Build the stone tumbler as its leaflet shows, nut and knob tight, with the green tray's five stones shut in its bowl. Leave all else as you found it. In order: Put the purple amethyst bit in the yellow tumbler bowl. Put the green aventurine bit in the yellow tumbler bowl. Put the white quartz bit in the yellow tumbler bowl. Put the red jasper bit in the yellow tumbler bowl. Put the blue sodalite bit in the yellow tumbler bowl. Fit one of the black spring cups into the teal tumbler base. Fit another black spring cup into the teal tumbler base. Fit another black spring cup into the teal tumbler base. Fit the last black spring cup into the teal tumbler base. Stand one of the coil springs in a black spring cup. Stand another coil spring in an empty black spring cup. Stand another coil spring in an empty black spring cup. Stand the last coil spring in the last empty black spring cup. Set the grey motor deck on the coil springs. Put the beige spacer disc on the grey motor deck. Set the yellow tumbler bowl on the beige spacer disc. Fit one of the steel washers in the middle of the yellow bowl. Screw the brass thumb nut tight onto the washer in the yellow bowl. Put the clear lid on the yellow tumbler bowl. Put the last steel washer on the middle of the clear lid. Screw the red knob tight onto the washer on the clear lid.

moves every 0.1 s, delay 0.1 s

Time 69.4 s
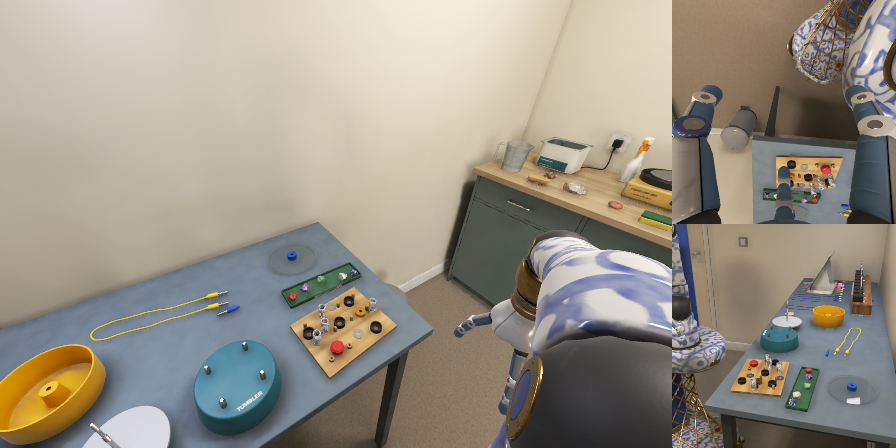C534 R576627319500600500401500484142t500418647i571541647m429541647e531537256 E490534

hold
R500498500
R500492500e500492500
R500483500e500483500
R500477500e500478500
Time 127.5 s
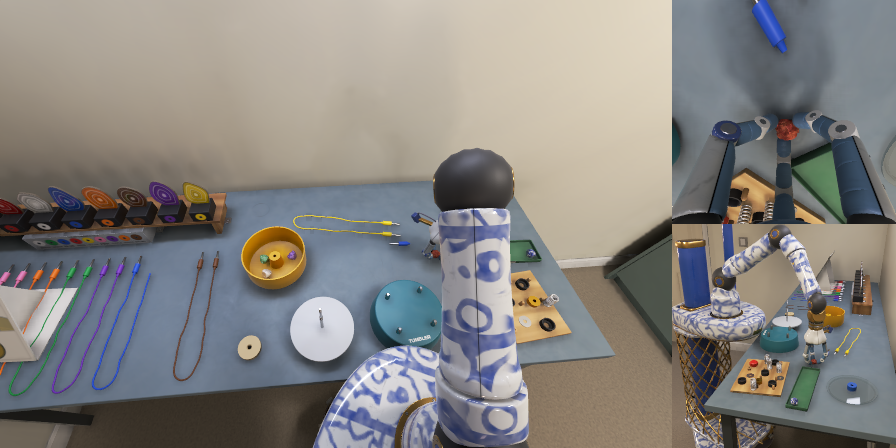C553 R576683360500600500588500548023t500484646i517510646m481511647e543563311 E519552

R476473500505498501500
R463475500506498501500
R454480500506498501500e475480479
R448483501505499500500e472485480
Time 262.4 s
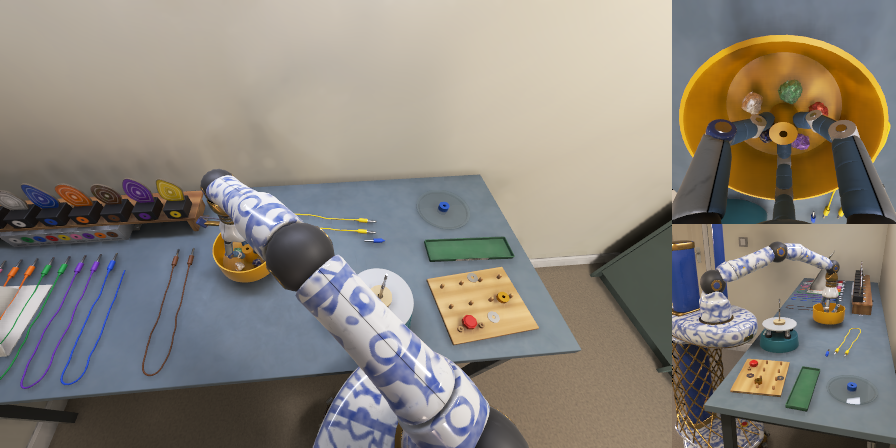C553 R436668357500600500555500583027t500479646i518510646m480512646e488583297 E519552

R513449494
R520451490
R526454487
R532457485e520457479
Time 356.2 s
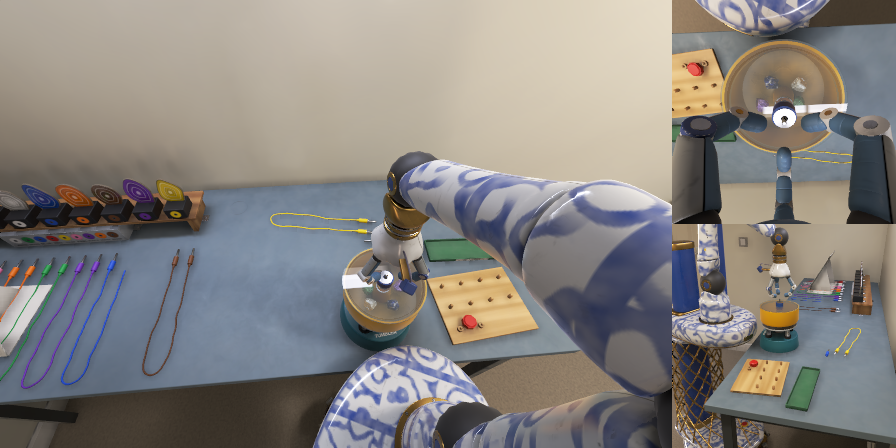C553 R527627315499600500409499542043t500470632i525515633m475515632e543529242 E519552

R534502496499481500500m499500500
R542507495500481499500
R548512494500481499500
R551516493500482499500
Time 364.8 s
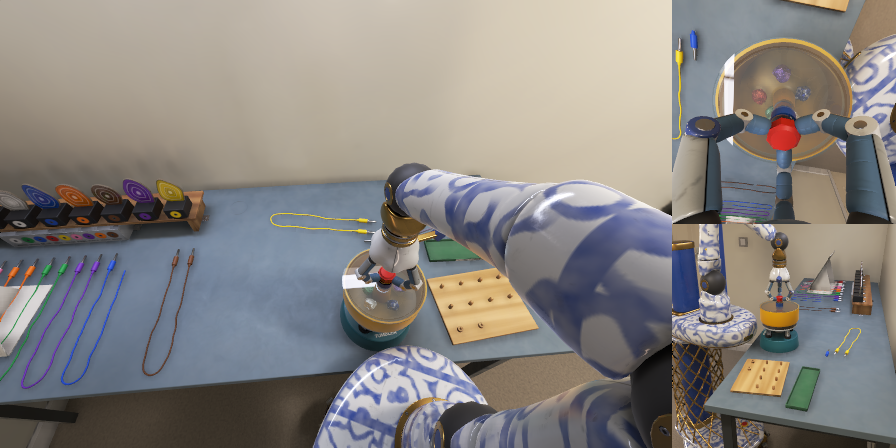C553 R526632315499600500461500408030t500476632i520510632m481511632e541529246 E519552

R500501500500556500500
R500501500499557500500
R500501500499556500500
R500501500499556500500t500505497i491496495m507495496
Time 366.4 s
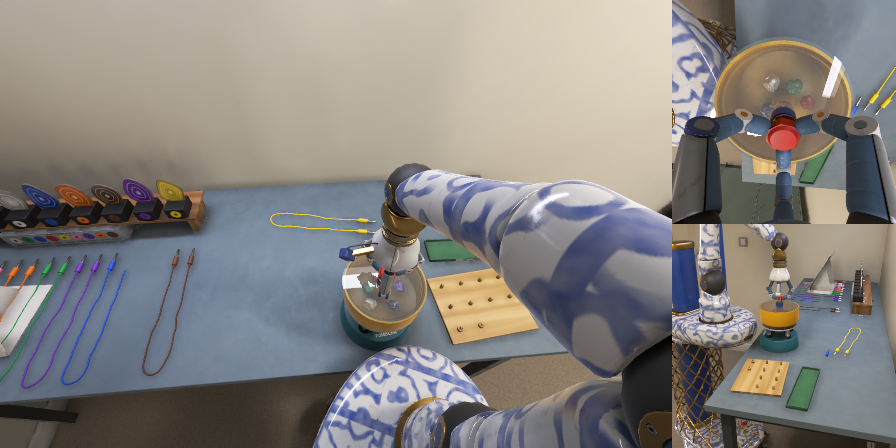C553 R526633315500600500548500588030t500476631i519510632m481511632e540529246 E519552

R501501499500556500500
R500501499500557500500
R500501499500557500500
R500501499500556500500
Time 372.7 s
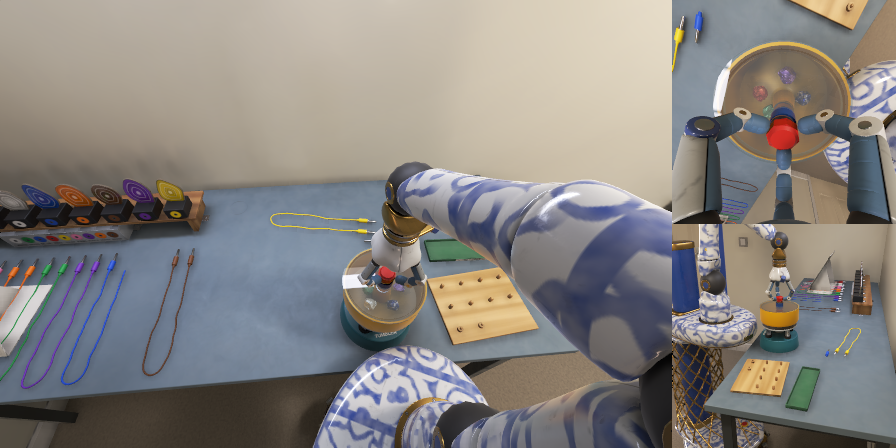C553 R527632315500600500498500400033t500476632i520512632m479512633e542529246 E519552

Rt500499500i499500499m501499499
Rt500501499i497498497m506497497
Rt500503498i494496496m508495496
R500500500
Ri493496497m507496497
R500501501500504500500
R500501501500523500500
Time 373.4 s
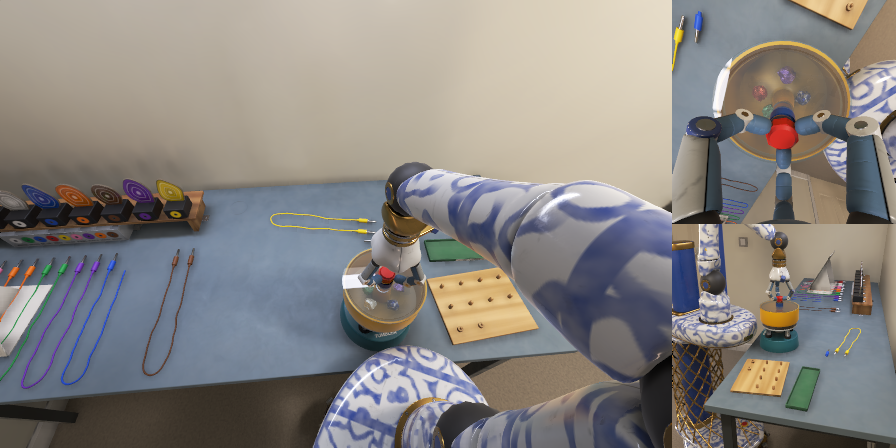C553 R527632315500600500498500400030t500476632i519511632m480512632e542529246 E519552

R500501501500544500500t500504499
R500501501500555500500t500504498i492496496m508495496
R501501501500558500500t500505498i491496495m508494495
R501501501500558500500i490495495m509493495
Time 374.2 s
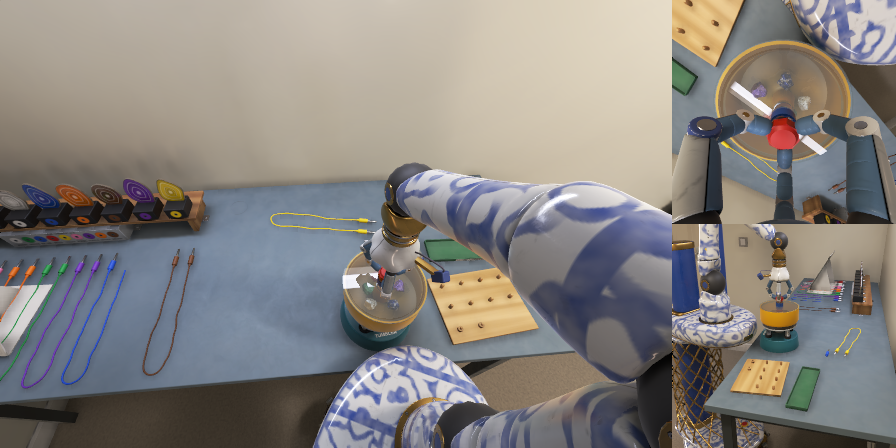C553 R526632315500600500400500492029t500477632i519511632m480512632e541529246 E519552

R502501501500558500500
R502501500500558500500
R502501500500558500500
R502501500500558500500
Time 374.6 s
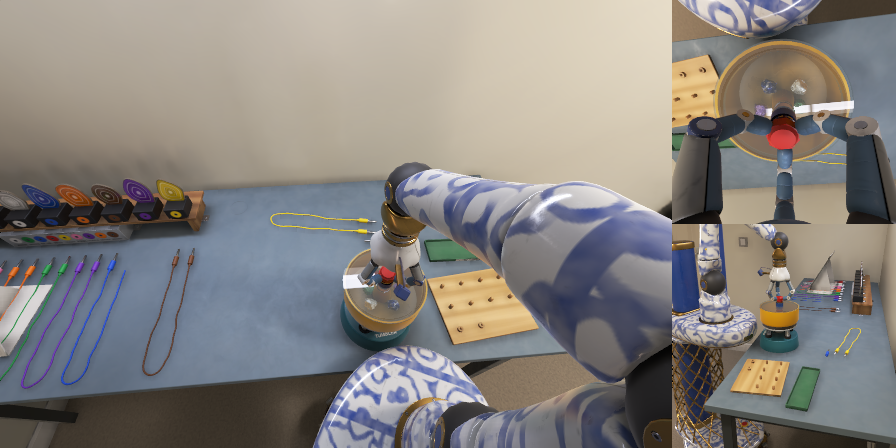C553 R526632315500600500427500568029t500477632i519511632m481512632e540529245 E519552

R502501500499558500500
R502501500499558500500
R502501499500558500500
R502501499500558500500
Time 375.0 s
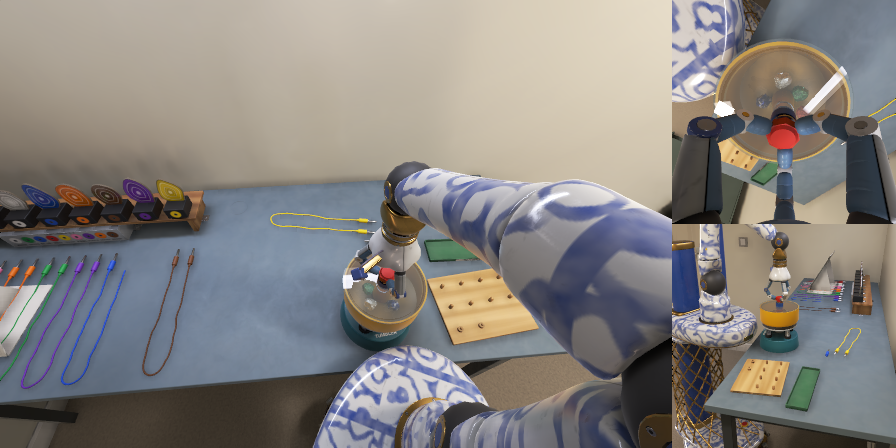C553 R526632315500600500503500600029t500477632i519510632m481512632e540529245 E519552

R502501499500558500500
R502501499500558500500i490497495m507492496
R501501499500559500500
R501501499500558500500
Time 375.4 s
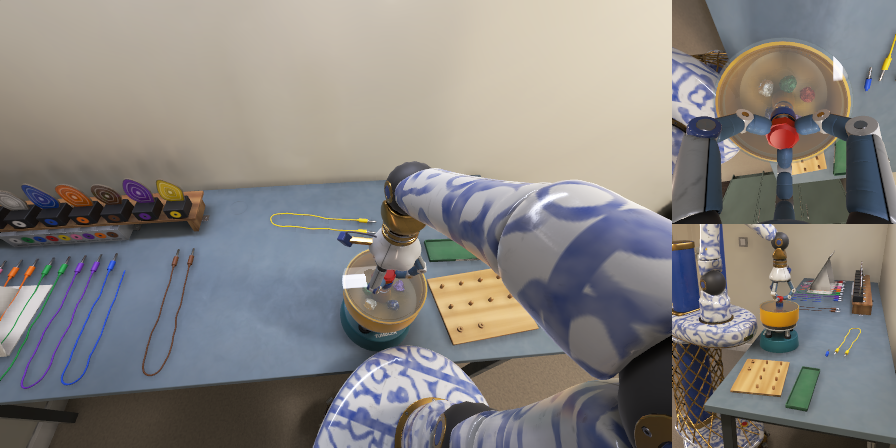C553 R526632315500600500576500565029t500477632i519510632m481512632e540529246 E519552

R501501498500558500500
R501501498500558500500
R500501499500558500500
R500501499500558499500
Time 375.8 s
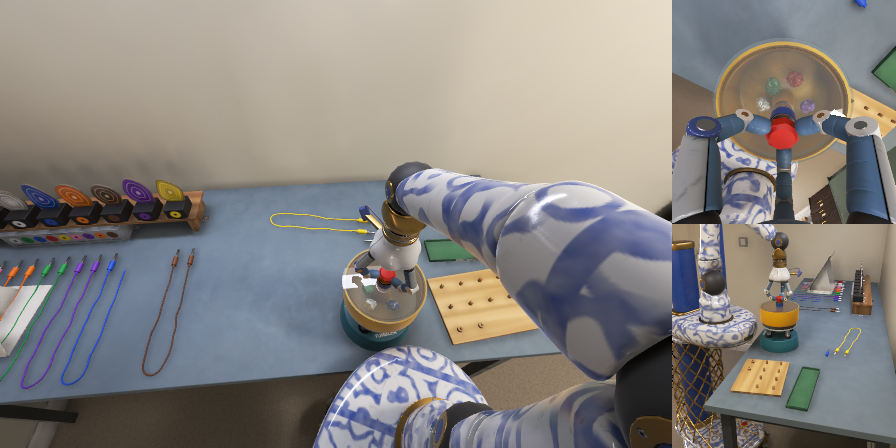C553 R527632315499600500599501487029t500476632i519511632m480511632e539529245 E519552

R500501499500557499500
R500501499500558500500
R500502499500554500500t500504498i493497496m506495496
R500502500500535499500t500501499i497499499m502498499
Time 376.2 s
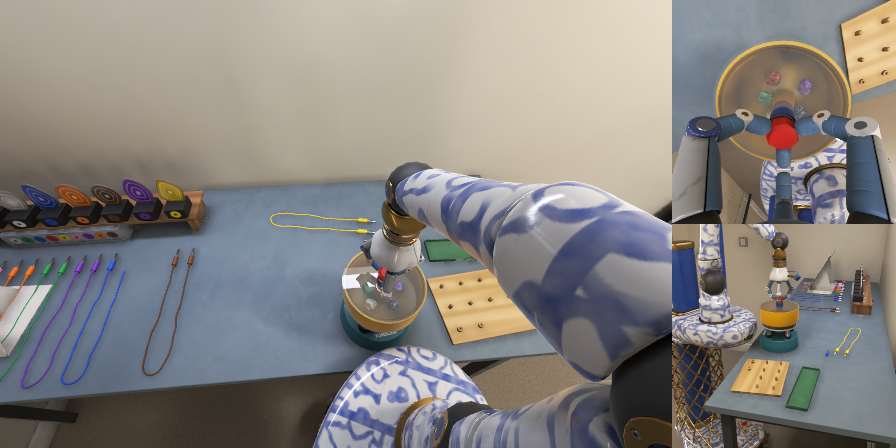C553 R527632315499600500557500418029t500476632i519511632m480511632e539529245 E519552

Rt500499500i501500500m500501500
Rt500498500i501501500m499501500
R500501500500500500500t500498500i502501500m498501500
Rt500497500i502501500m498501500
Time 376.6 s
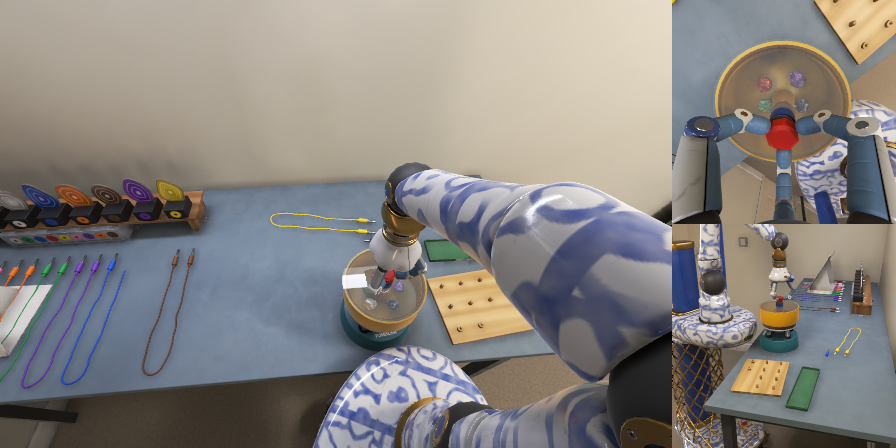C553 R527632315500600500539500408033t500475632i520512632m479512632e539529245 E519552

R500500500t500495500i505503500m495502500
Ri505503500m496502500
Rt500498501
hold
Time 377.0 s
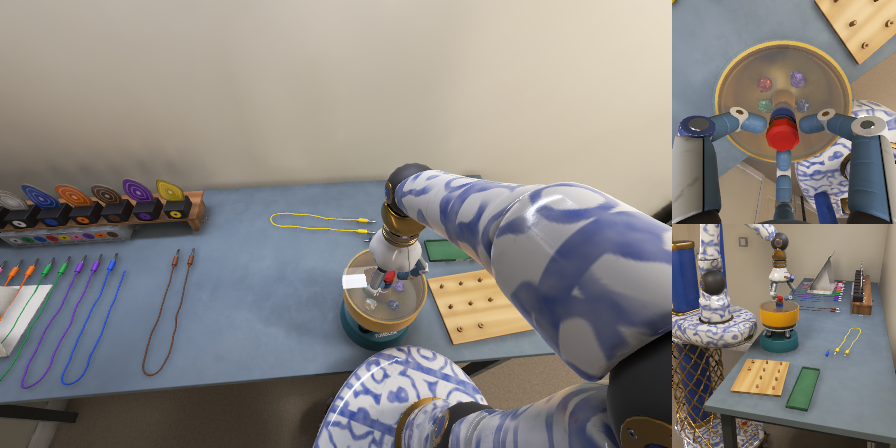C553 R527632315500600500539500408042t500470632i524514632m475514632e539529245 E519552

Rt500500501
hold
hold
R500500500500477500500
R500500500500454500500
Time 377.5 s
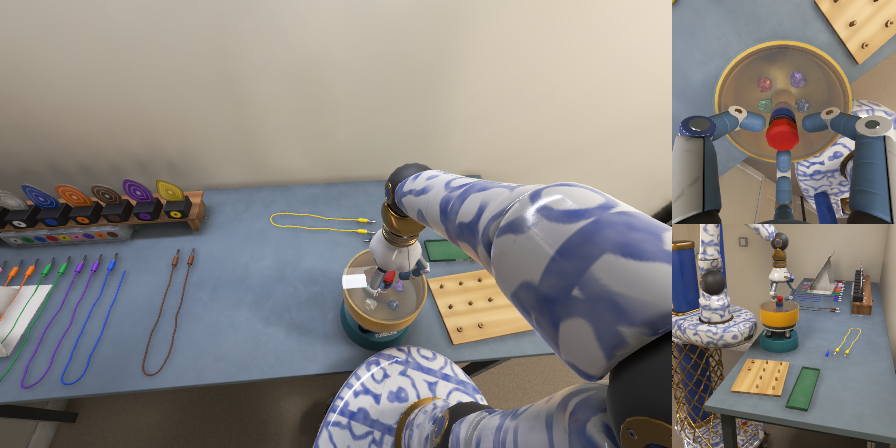C553 R527633315500600500549500413044t500470633i526515632m474515632e539529245 E519552

R500500500500443500500
R500500500500443501500
R500500500500443501500
R500500500500443500500
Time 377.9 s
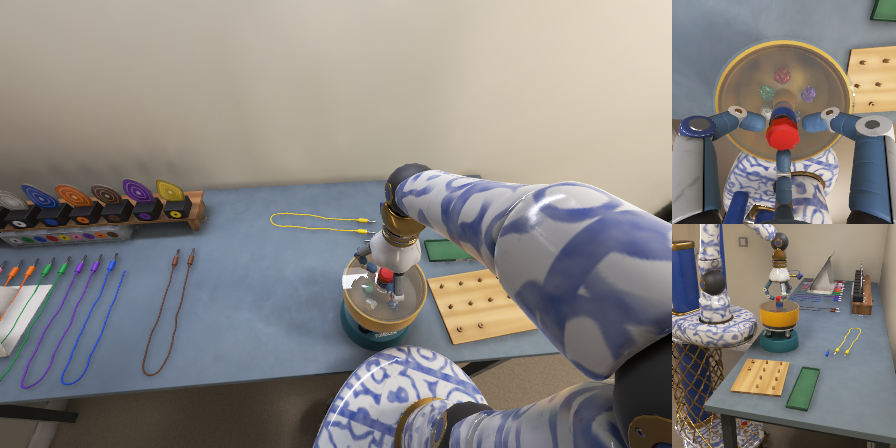C553 R526633315499600500598501478044t500470633i526515632m474515632e540529245 E519552

R500499500500443500500
R500499500500443500500
R501500500500442500500
R500500500500443500500
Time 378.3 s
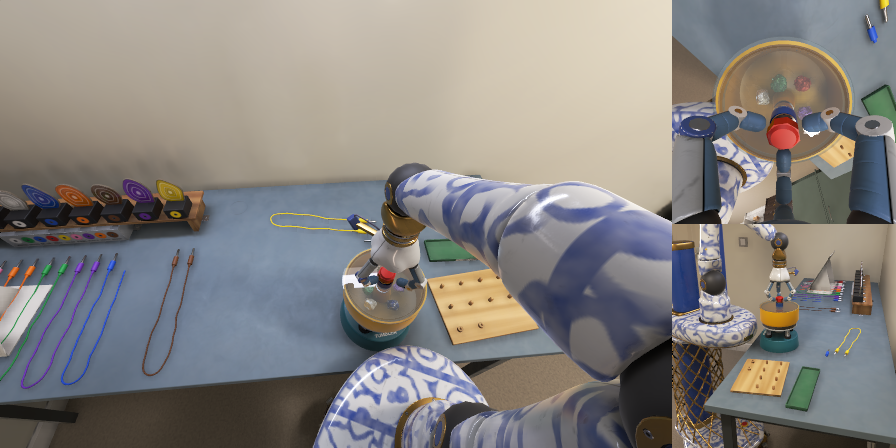C553 R527632315500600500581500558044t500470633i526515632m474515632e540529245 E519552

R500500500500443500500
R500500500500443500500
R500500500499444500500
R500500500499444500500
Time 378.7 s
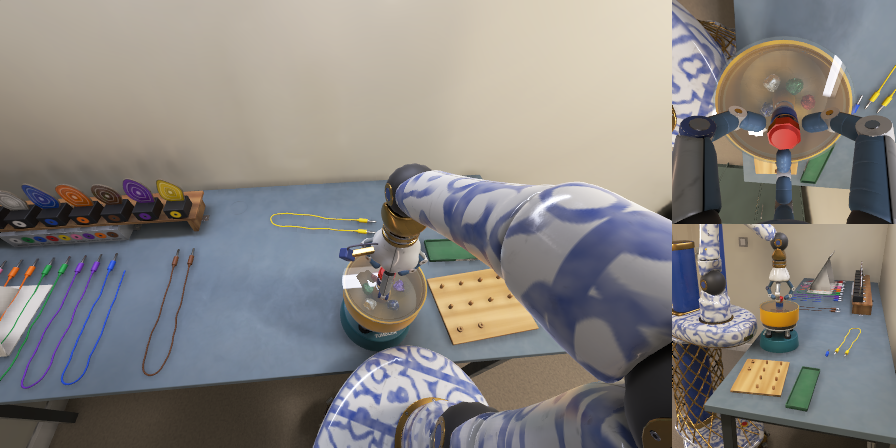C553 R526633315500600500511500599044t500470633i526515632m474515632e541529246 E519552

R500500500500443500500
R500500500500443501500
R500499500500443500500
R501500500500443500500
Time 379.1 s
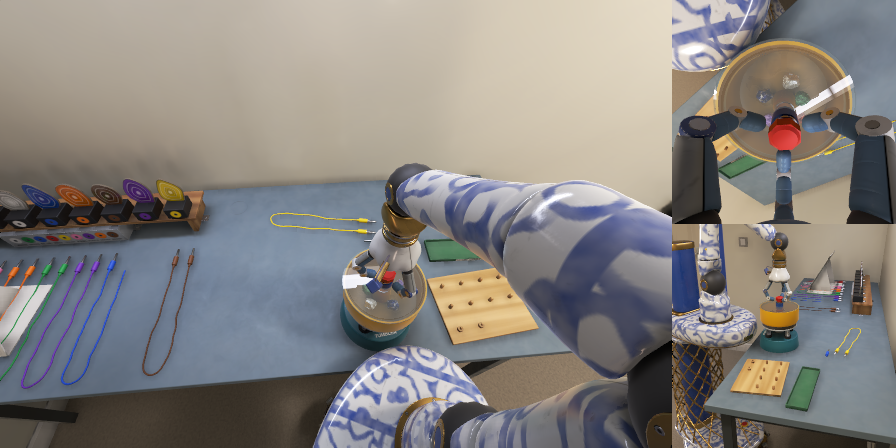C553 R526633315500600500434500575044t500470633i526515632m474515632e541529246 E519552

R500500500500443500500
R500500500500442500500
R500500500500442500500
R500500499500443500500
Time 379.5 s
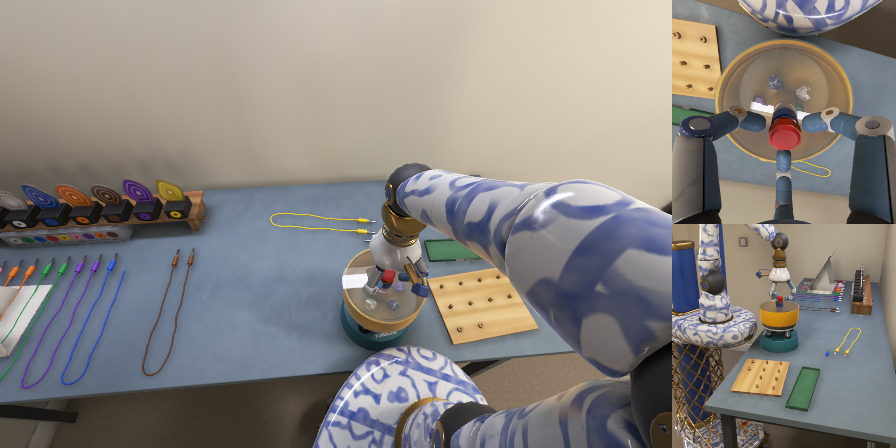C553 R527633315500600500400500501044t500470633i526515632m474515632e542529246 E519552

R500499499500443500500
R501499500500443500500
R500500500500443500500
R500500500500443500500
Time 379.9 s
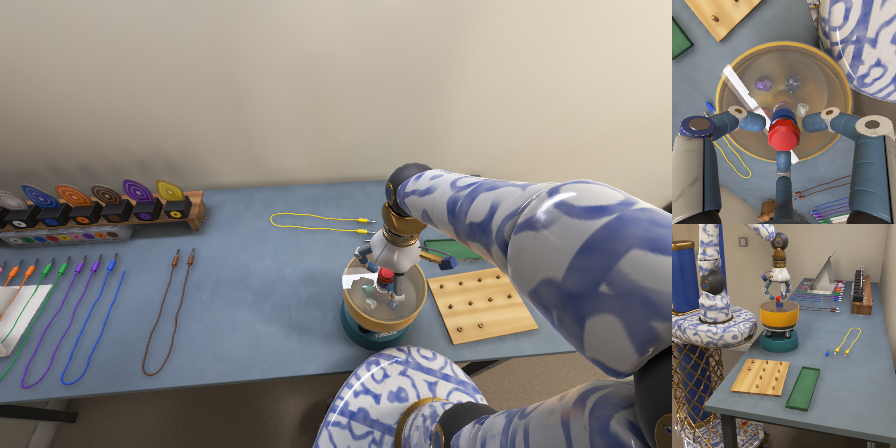C553 R527633315500600500433500426044t500470633i526515632m474515632e542529246 E519552

R500500500500444500500
R500500500500447500500
R500500500500466500500
R500499500500486501500
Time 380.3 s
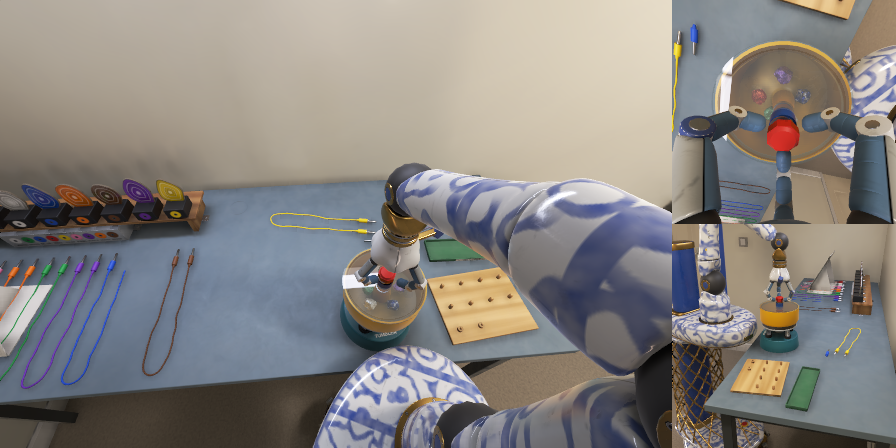C553 R526633315500600500496500400044t500470633i526515632m474515632e542529246 E519552

hold
hold
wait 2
R500499500t500504500i498499501m502499501
Rt500506500i496498501m504498501
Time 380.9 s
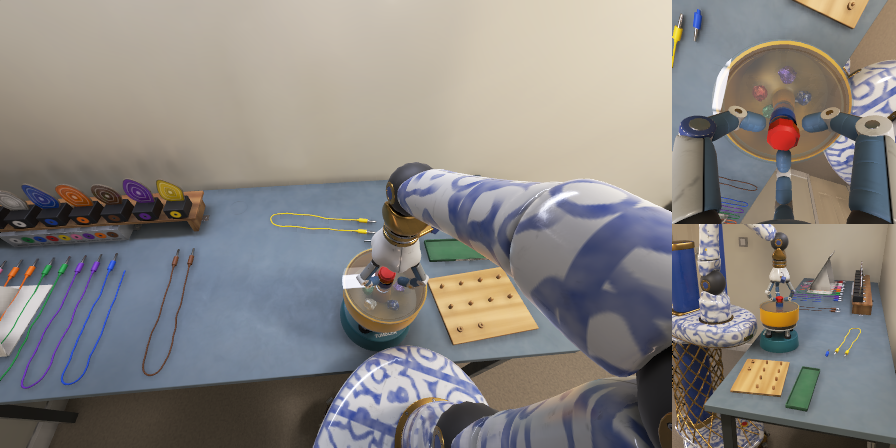C553 R527632315499600500498500400044t500470633i526515632m474515632e542529246 E519552

Rm504498500
Rt500504500i496497500m505497500
Rt500498500i495497500m505497500
R500500500i495497500m502499500
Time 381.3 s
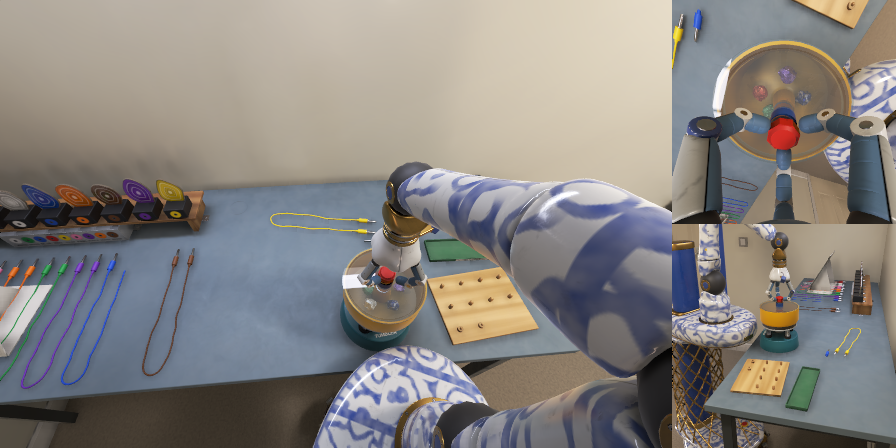C553 R526632315499600500498500400034t500475633i522513633m478512633e542529246 E519552

Ri495497499m500500499
Rt500501499i498499498m503499498
Rt500504498i495497496m507496496
Rt500507497i492496495m511494495
Rm510495495
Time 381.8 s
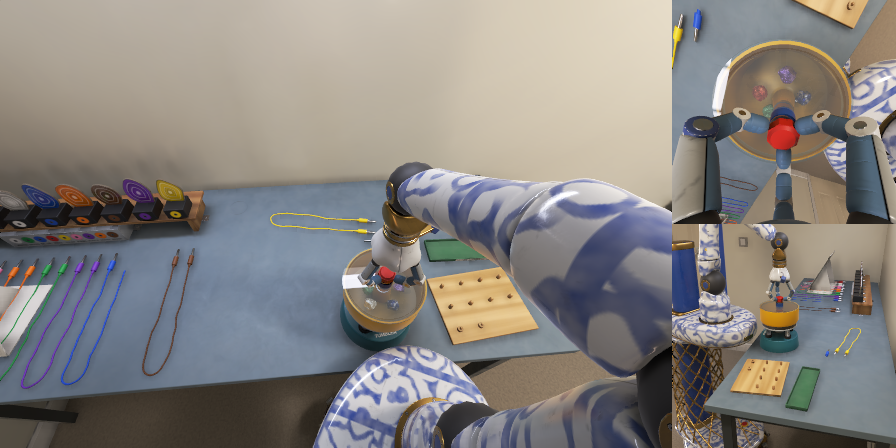C553 R526632315499600500498500400031t500475632i519511632m479512633e542529246 E519552

Rt500503498i494497496m508496496
Rt500503499
R500500501
R500501501500504500500i493496496
R500501500500523499500
R500501500500545499500t500504498i492496496m509495495
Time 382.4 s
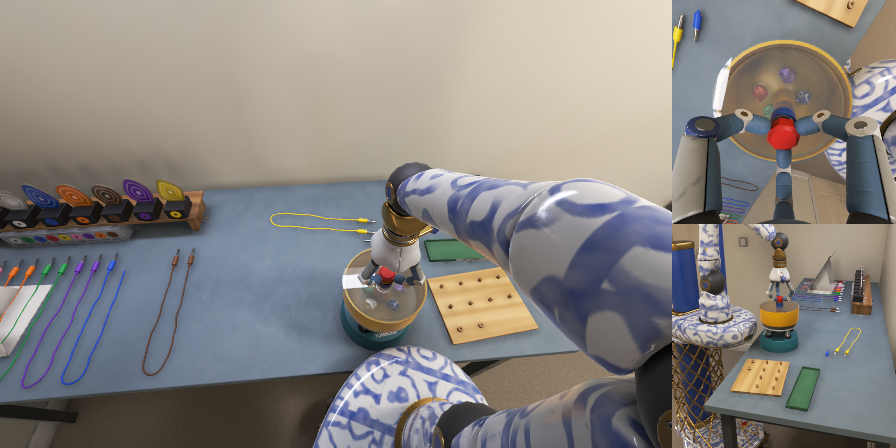C553 R526633315499600500492500400030t500476632i519510632m480512632e542529246 E519552

R500501501500556500500t500505498i491496495m509494495
R500500501500558500500i490496495
R501500501500557500500
R501501501500557500500
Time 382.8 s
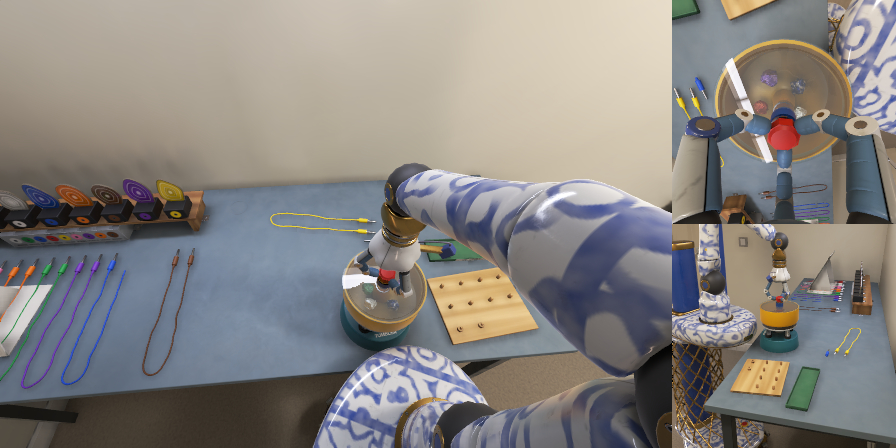C553 R526632315500600500423500436030t500476632i519510632m481512632e542529246 E519552

R500501500500557500500i490496495
R501501500500557500500
R501501501499558500500
R501501501499558500500
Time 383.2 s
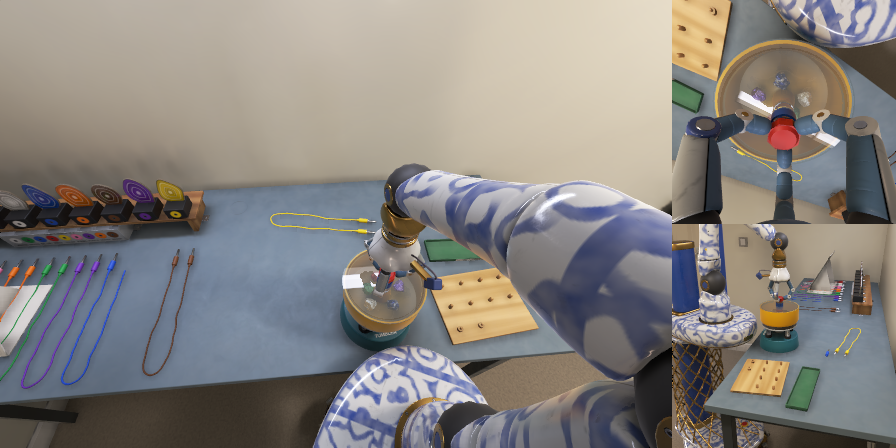C553 R526633315500600500401500513030t500476632i519510632m481512632e542529246 E519552

R501501501500558500500
R501501500500558500500
R501501500500557500500
R501501500500557500500e496500500
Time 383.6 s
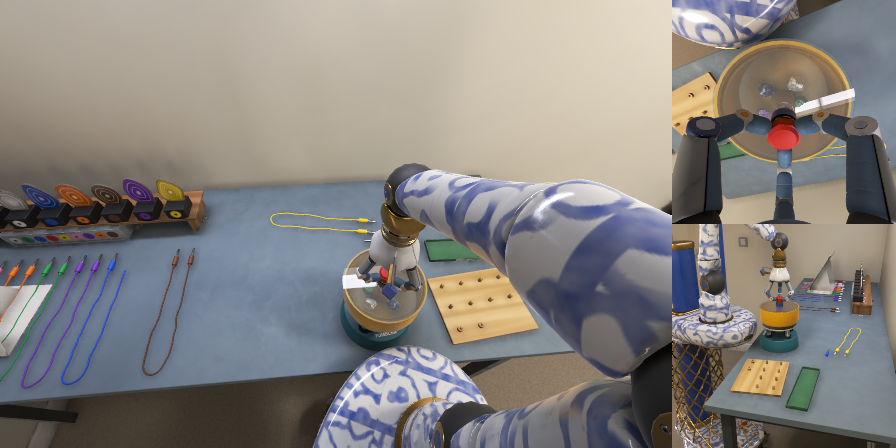C553 R526633315500600500444500583030t500476632i519510632m481512632e542529246 E519552

R501501500500557500500
R501501500499557500500
R501501500499558500500i489497494
R501501500500558500500
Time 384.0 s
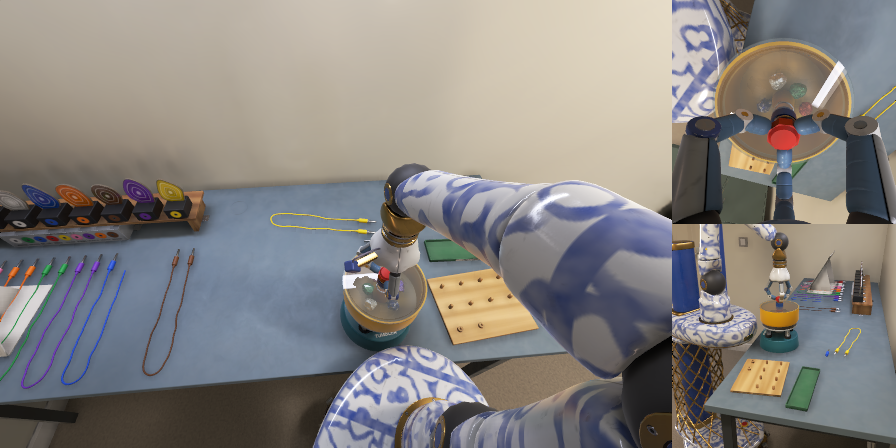C553 R526633315500600500523500597030t500476632i519510632m481512632e541529246 E519552

R501501500500558500500
R501501499500557500500
R501501499500557500500
R500501499500557500500
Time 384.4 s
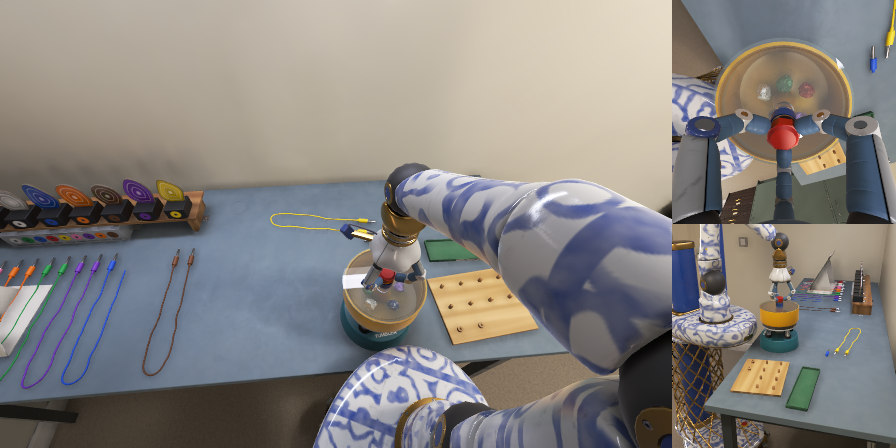C553 R526633315500600500588500547030t500476632i519510632m481511632e540529246 E519552

R500501500500557500500
R500501500500558500500
R500501500500558500500
R500501500500558500500
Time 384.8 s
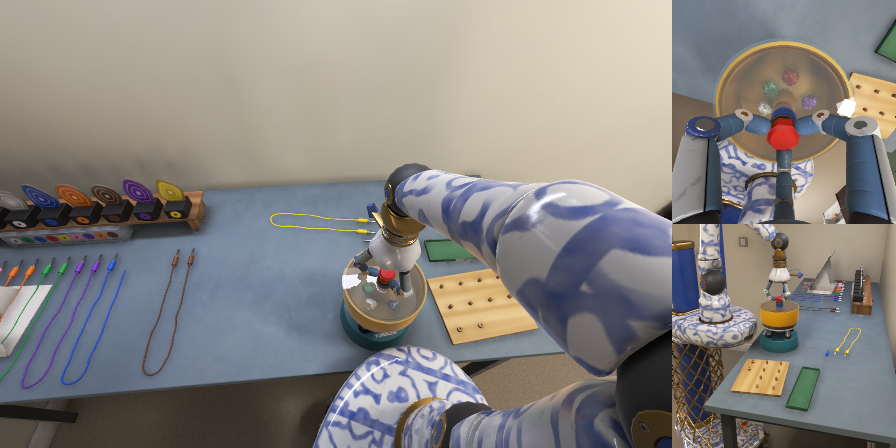C553 R526633315499600500594500466030t500476632i519510632m480511632e540529246 E519552

R500501500500557499500i489498495
R500501500500553499500t500504498i492498496m507495496
R500501500500534500500t500501499i497499499m503498499
R500501500500513500500t500499500i501500500m500500501
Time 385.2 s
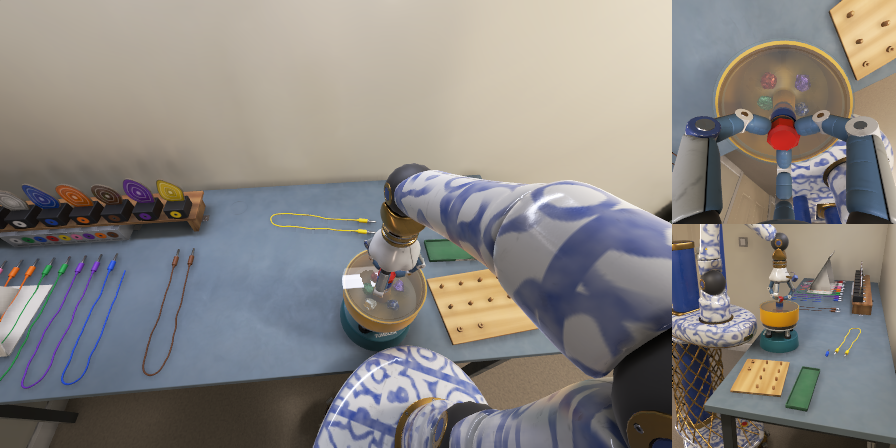C553 R526633315500600500543500410030t500476632i519511632m480512632e539529246 E519552

Rt500498500m499501500
Rt500498500i502501500m498501500
Rt500497500i502501500
Rt500495500i505504500m495502500
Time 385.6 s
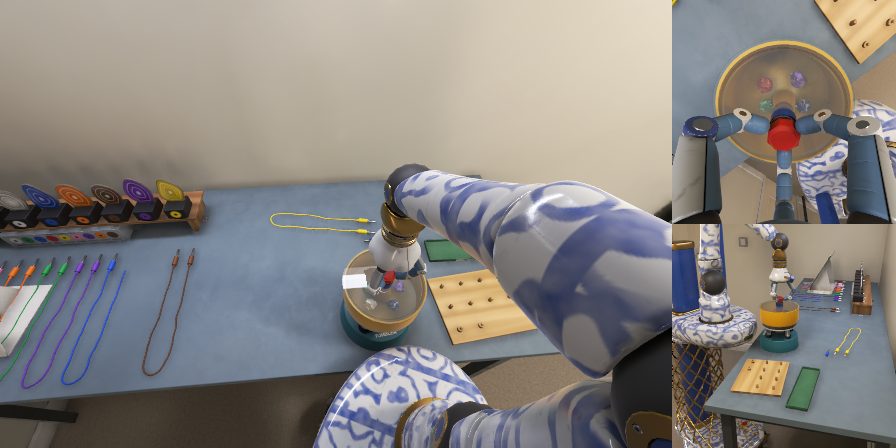C553 R526633315500600500538500408034t500474632i521511632m478513633e539529246 E519552

Rt500497501i505504500
Rt500498501
hold
hold
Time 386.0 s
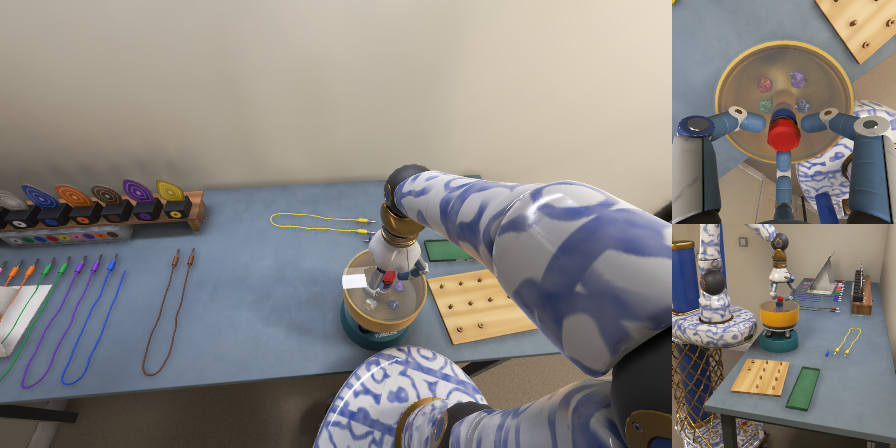C553 R526633315500600500538500408044t500470632i526515632m474515633e539529246 E519552

hold
R500500500500476500500
R500500500500453500500
R500500500500444501500
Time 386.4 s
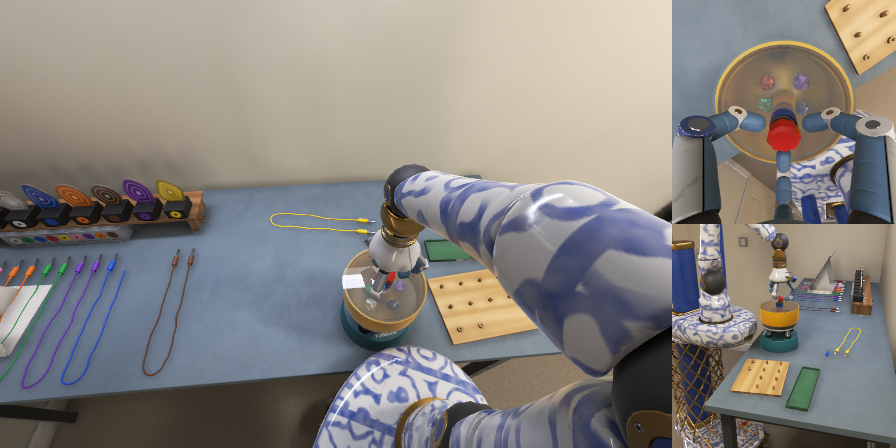C553 R526633315500600500567500425044t500470633i526515632m474515633e540529246 E519552

R500500500500444501500
R500500500500443500500
R500499500500442500500
R500499500500442500500
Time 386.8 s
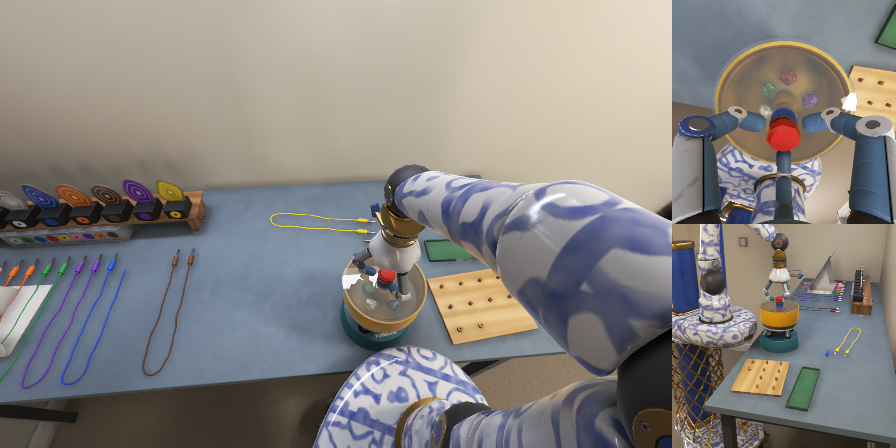C553 R526633315500600500600500499044t500470633i526515632m474515633e540529246 E519552

R501500500500443500500
R501500500500443500500
R500500500500443500500
R500500500500442500500
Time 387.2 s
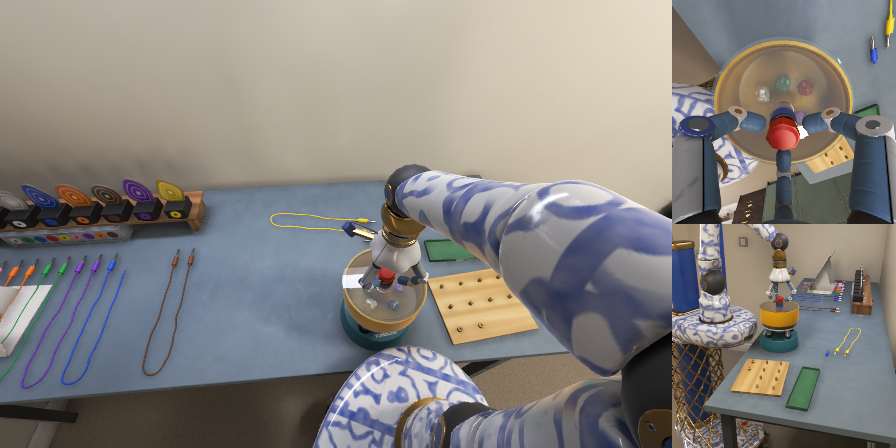C553 R526633315500600500567500574044t500470633i526515632m474515633e541529246 E519552

R500500500500443500500
R500500500499442500500
R500500500499443500500
R500500500500443500500
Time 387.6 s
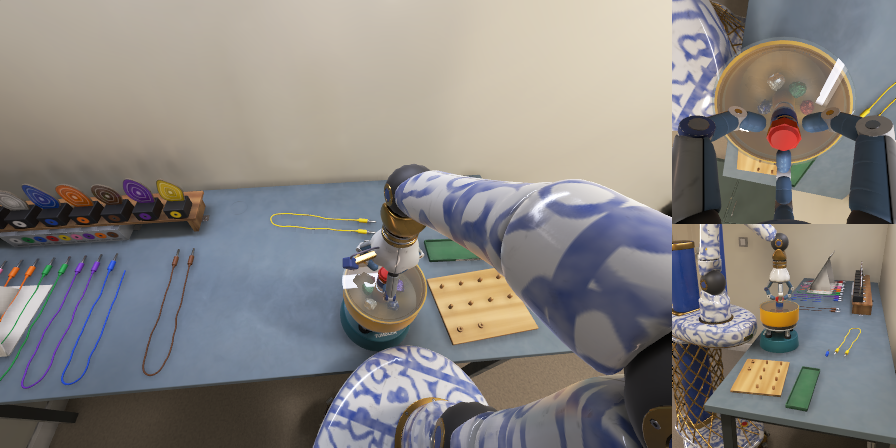C553 R526633315500600500490500599044t500470633i526515632m474515633e541529247 E519552

R500499500500444501500
R500499499500443500500
R500500500500443500500
R500500500500443500500
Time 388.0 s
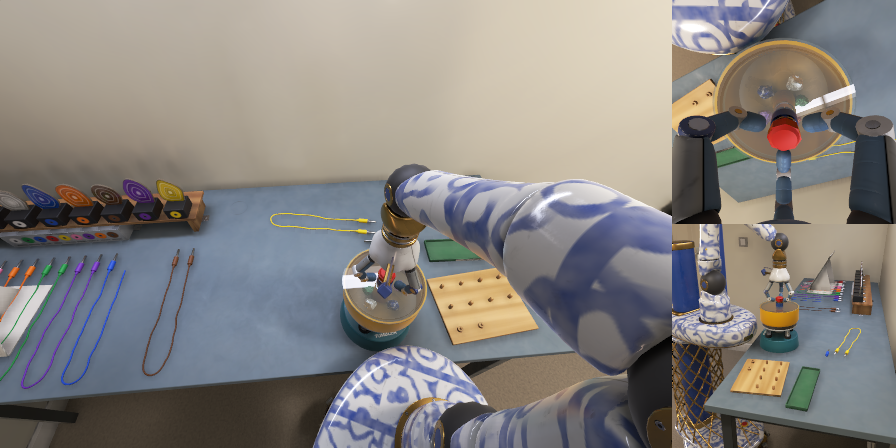C553 R526633315500600500420500560044t500470633i526515632m474515633e541529246 E519552

R500500500500443500500
R501500500500443500500
R500500500500443500500
R500500500500443500500
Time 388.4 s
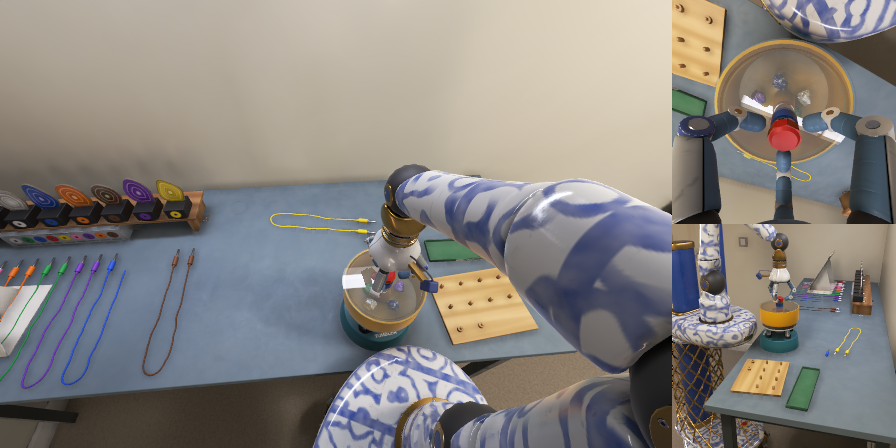C553 R526633315500600500402500480044t500470633i526515632m474515633e542529247 E519552

R500499500500443500500
R500499500500443500500
R500500500500444500500
R500500500500443501500
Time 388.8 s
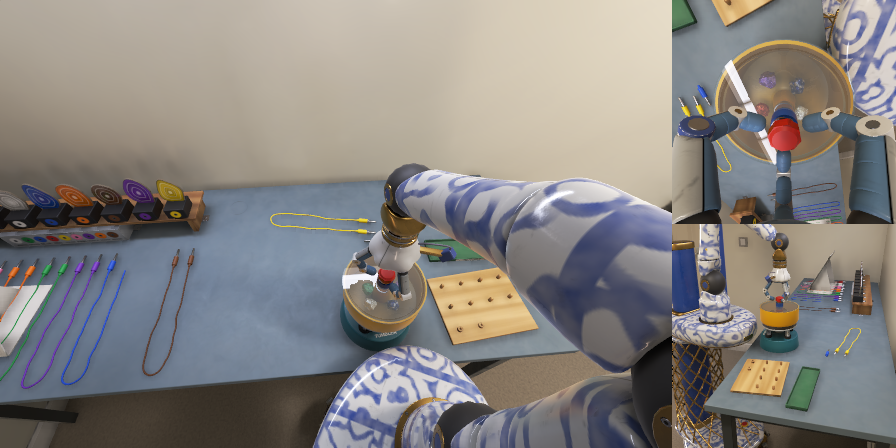C553 R526633315500600500449500414044t500470633i526515632m474515633e542529247 E519552

R500500500500447501500
R500500500500466500500
hold
hold
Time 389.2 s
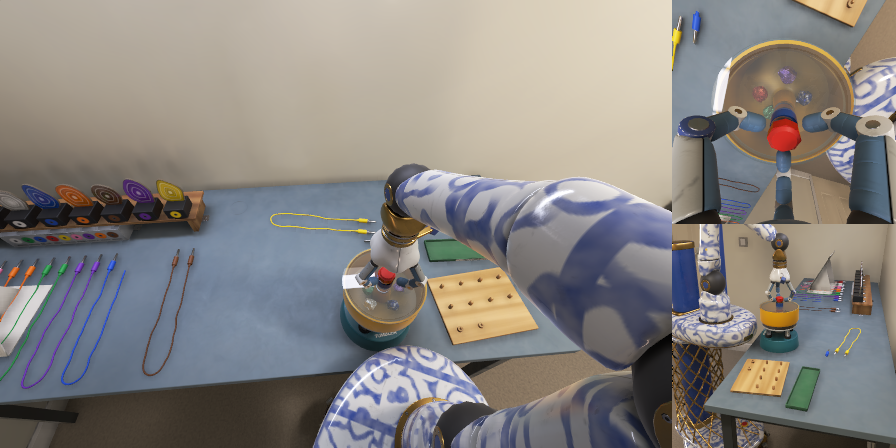C553 R526633315500600499498499400044t500470633i526515632m474515633e542529247 E519552

hold
R501499500
R501498500i498499500m503499500
Rt500502500i496498500m505498500
hold
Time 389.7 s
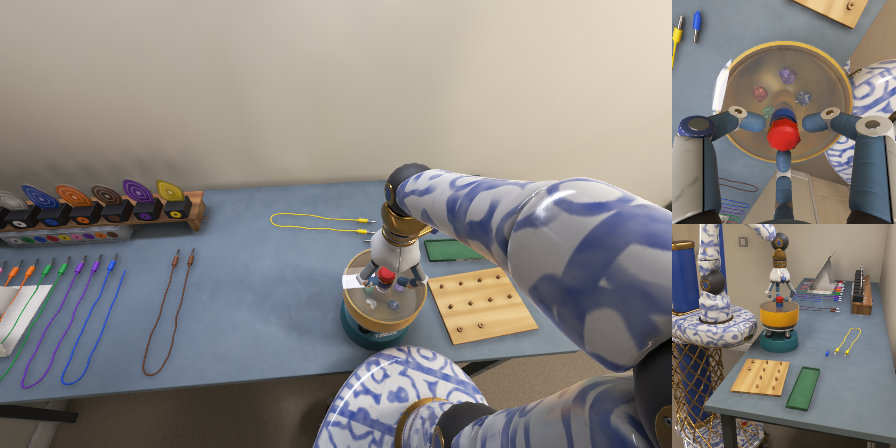C553 R527633315500600500498500400042t500470633i525515632m476514633e542529246 E519552

Rt500504500i496498501m504497500
Rt500505500i496498501m504497500
Rt500505500i496497500m500500499
R500500500t500504500i496497500m499500500
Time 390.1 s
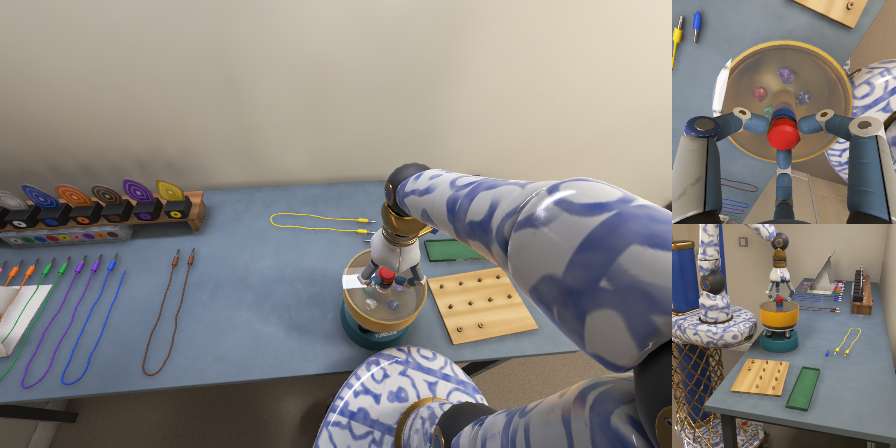C553 R526633315500600500498500400033t500476633i520512633m479512633e542529247 E519552

Rt500503500i500499499
Rt500499500i498499499m503498499
Rt500502498i495497497m507496497
Rt500504497i491494495m510494495
Ri492495495m508495495
Rt500503498i494496496m506497496
Ri493496496m507496496
R500500501500503500500t500504498i492495496
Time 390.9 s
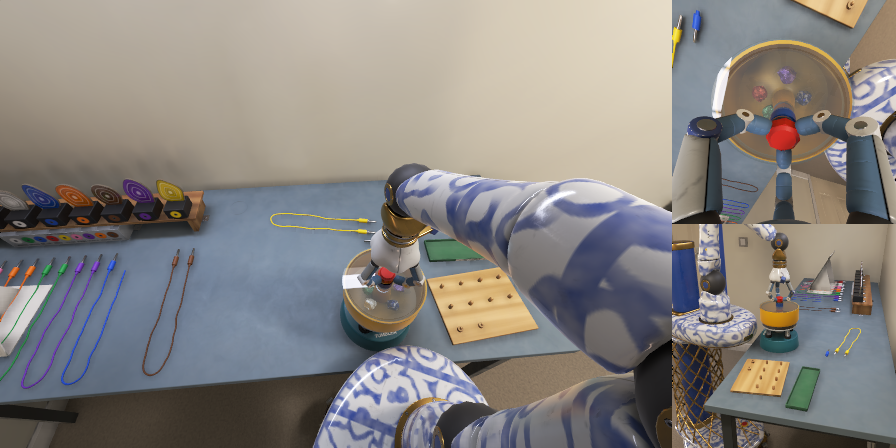C553 R526633315500600500497500400030t500477632i519511632m480512632e542529246 E519552

R500501501500523500500t500505498i491495495m509495496
R500500501500544500500
R500500500500555500500m508494495
R500500500500557500500
